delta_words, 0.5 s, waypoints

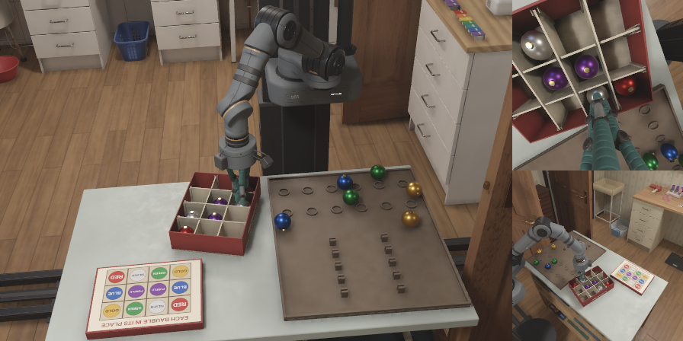R -89 1098 1303, 0 100 0, -22 0 98, 9. Base. Camera 1164, -3 61 79, 100 4 0

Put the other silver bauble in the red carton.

R right 0 tipaway 0 open 13 B500500500
